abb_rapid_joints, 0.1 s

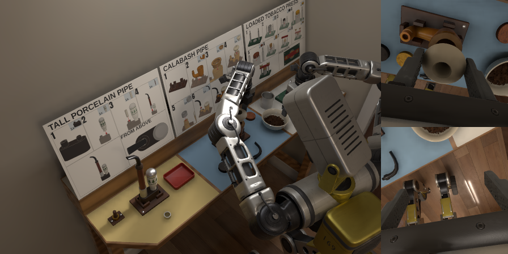R joints 129 44 -108 102 -61 94 -125, 410 -191 182, 0 0 -100, 0 -100 0, 110. L joints 110 -1 -101 50 111 -96 64, 529 -5 138, 0 2 -100, 25 -97 -2, 58. Torso joints 265. Base. Camera -312 658 1109, 63 -33 -70, -47 -88 0
T_ROB_R: MoveAbsJ [129.3,43.8,-108.2,101.8,-60.9,94.5,-125.4], vmax, fine, tool0;
T_ROB_R: g_MoveTo 110.0;
T_ROB_L: MoveAbsJ [109.9,-0.9,-100.7,50.0,111.5,-95.6,64.3], vmax, fine, tool0;
T_ROB_L: g_MoveTo 58.0;
Set_torso [264.7];
Set_base [0.0,0.0,0.0];

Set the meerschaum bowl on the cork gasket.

T_ROB_L: MoveAbsJ [109.2,-5.8,-103.1,44.1,109.5,-99.1,62.4], vmax, fine, tool0;
T_ROB_L: g_MoveTo 34.7;
